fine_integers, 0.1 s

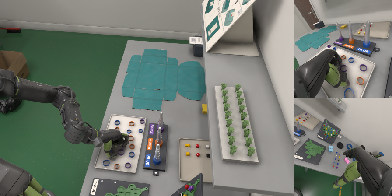R 445 -103 334, 0 0 -100, 100 0 0, 96, tips 15 -12 123, 21 106 124, 4 106 125, -13 107 122, -28 104 102. L 509 277 13, 40 -7 -92, -41 -91 -10, 24, tips 16 -20 106, 17 -74 107, 6 -44 75, -10 -40 66, -21 -39 60. Base. Camera 787 -288 913, -21 69 -69, 95 30 1
44471,-10337,33371,-22213,-22205,35,9600,1496,-1202,12307,2111,10563,12425,395,10632,12533,-1254,10667,12163,-2814,10435,10223,50920,27671,1317,-29862,6682,-6431,2378,1647,-2006,10647,1658,-7378,10715,610,-4390,7451,-996,-4025,6621,-2146,-3937,5963,0,0,0

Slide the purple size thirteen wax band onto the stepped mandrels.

44473,-10325,33371,-22221,-22214,45,9600,1492,-1200,12307,2112,10562,12425,393,10631,12533,-1256,10666,12164,-2815,10434,10224,51072,27827,595,-29861,6683,-6426,1568,1647,-2306,10547,1658,-7078,10615,610,-4390,7351,-996,-4025,6521,-2046,-3937,5963,3,-7,-2
